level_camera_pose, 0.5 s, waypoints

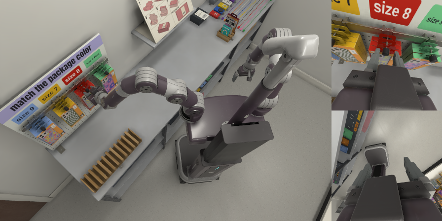R 548 1220 802, 0 100 0, 99 0 10, 94. L -403 1034 587, -67 49 56, 64 0 77, 40. Base. Camera 1435, 2 91 42, 100 -2 0
R637805451500600500599500510094 L399759397433549556564500577040 B500500500

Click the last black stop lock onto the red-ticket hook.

L400760394423505563563501577040
